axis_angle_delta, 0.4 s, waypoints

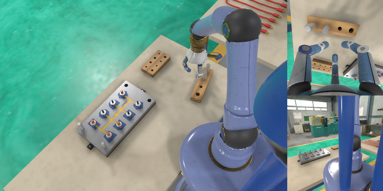R 378 -243 971, -1 1 -100, 12 99 1, 40, tips 0 -28 146, 24 14 146, -24 14 147. Base. Camera -5 428 1965, 41 -36 -84, -76 -64 -10

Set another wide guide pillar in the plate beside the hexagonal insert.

position: -1.7 -8.5 -0.8; rotation: -0.18 -0.17 -0.97 2.6; gripper: 4.0; thumb: 0.0 0.0 0.0; index: 0.1 0.1 0.0; middle: 0.0 0.0 0.0
